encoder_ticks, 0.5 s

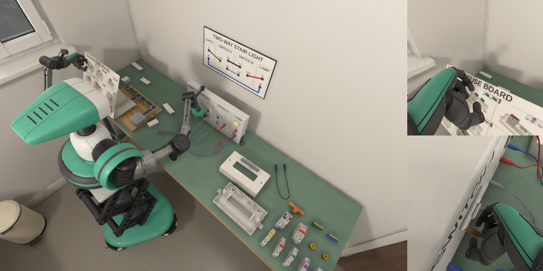R joints 72 8 -62 57 39 -87 138, 663 -40 81, 35 49 -80, 8 -87 -49, 14, tips 17 27 107, 17 68 108, 6 44 70, -10 40 61, -22 40 55. L joints -25 44 87 132 71 -91 52, 292 525 345, 57 -25 -78, -56 -81 -16, 13, tips 17 -27 106, 17 -67 107, 7 -43 74, -10 -40 66, -22 -39 60. Torso joints 291. Base. Camera -54 -719 1146, 45 39 -80, 68 -73 2
2863,2143,1347,2693,2494,1059,3616,14,17,27,107,17,68,108,6,44,70,-10,40,61,-22,40,55,1764,2547,3036,3552,2853,1017,2642,13,17,-27,106,17,-67,107,7,-43,74,-10,-40,66,-22,-39,60,291,0,0,2048

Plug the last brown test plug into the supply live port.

2845,2258,1360,2939,2525,974,3549,14,17,27,107,17,68,108,6,44,73,-10,40,65,-21,39,59,1764,2547,3036,3552,2853,1018,2642,13,17,-27,106,17,-68,107,7,-43,74,-10,-40,66,-21,-39,60,291,0,0,2048
